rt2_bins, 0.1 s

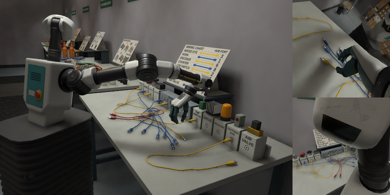R 345 -582 84, 0 0 -100, -87 49 -1, 23, tips 15 28 124, 24 66 125, 6 66 125, -10 40 66, -21 39 60. Base. Camera -643 -1006 522, 81 51 -29, 54 -84 3

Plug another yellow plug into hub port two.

0 128 127 128 128 128 128 193 128 128 128 128 128 128 128 128 128 128 128 128 128 128 128 128 128 128
